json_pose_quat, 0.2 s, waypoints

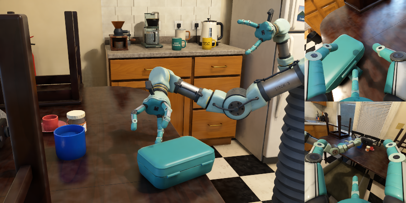R 417 -94 360, 28 96 -7, 90 -29 -34, 142, tips 0 -82 147, 71 41 147, -71 41 147. L 517 538 106, -35 79 -50, 82 52 24, 96, tips 0 56 147, 48 -28 147, -49 -28 147. Camera 55 1215 464, 54 -79 -30, -83 -56 0
{"right": {"position": [0.417, -0.094, 0.360], "rotation": [0.497, -0.652, -0.332, -0.467], "gripper": 0.142, "thumb": [0.000, -0.082, 0.147], "index": [0.071, 0.041, 0.147], "middle": [-0.071, 0.041, 0.147]}, "left": {"position": [0.517, 0.538, 0.106], "rotation": [0.377, -0.366, -0.785, -0.327], "gripper": 0.096, "thumb": [0.000, 0.056, 0.147], "index": [0.048, -0.028, 0.147], "middle": [-0.049, -0.028, 0.147]}}

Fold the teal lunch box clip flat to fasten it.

{"right": {"position": [0.418, -0.095, 0.360]}, "left": {"position": [0.544, 0.522, 0.089], "rotation": [0.353, -0.360, -0.796, -0.335], "thumb": [0.000, 0.055, 0.147], "index": [0.047, -0.029, 0.147]}}
